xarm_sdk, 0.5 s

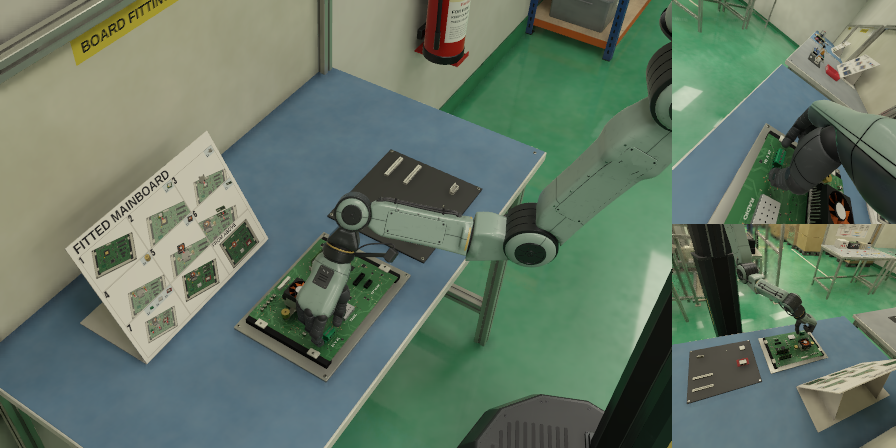R 623 108 47, -3 2 -100, 44 90 0, 25, tips 19 25 148, 19 87 150, 8 52 86, -13 48 77. Camera 454 1084 1387, 11 -69 -72, -99 -16 1
arm.set_servo_cartesian([622.9, 108.0, 47.1, 179.8, -2.3, 154.2])
arm.set_gripper_position(184)
arm.move_thumb(19.2, 25.2, 148.3)
arm.move_index(19.4, 86.8, 149.7)
arm.move_middle(8.1, 51.8, 86.0)
arm.move_ring(-13.3, 48.2, 77.1)

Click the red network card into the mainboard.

arm.set_servo_cartesian([619.7, 89.9, 74.9, 179.1, -0.6, 146.7])
arm.set_gripper_position(189)
arm.move_thumb(19.4, 25.4, 148.2)
arm.move_index(19.4, 87.0, 149.6)
arm.move_middle(8.1, 52.2, 89.1)
arm.move_ring(-13.3, 48.5, 79.8)
